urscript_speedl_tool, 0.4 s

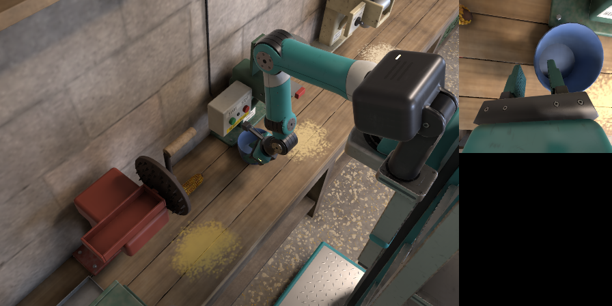R 85 1150 891, -47 80 37, 41 -17 89, 41. Camera 1237, 0 79 61, 100 -1 0

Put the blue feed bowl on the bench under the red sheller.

speedl(in_tool([-0.016, 0.000, 0.073, 0.00, 0.00, 0.00]), a=5)
rq_move(157)
